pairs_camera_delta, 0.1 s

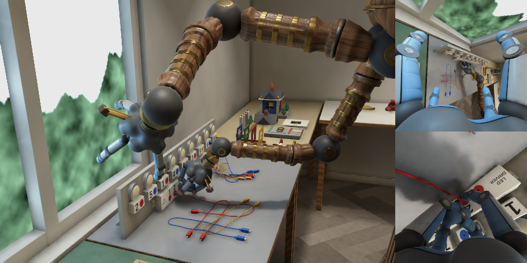R -73 259 1599, -60 69 40, -75 -66 2, 0, tips 0 18 150, 18 -2 179, 0 -24 110, -9 -3 175. L -161 24 1004, -32 27 91, -49 -87 8, 195, tips 0 110 179, 110 0 179, 0 -110 179, -110 0 179. Base. Camera 747, -3 -96 -29

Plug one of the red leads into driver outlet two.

R: position x=-2 y=+0 z=+2 rotation rx=+0.0 ry=+0.1 rz=+0.2 thumb thumb_x=+0 thumb_y=+4 thumb_z=-3 index index_x=-7 index_y=+1 index_z=-5 middle middle_x=+0 middle_y=-2 middle_z=+4 ring ring_x=+4 ring_y=+2 ring_z=-5 | L: position x=+0 y=+0 z=+0 | base forward=+0 left=+0 turn_left=+0.0
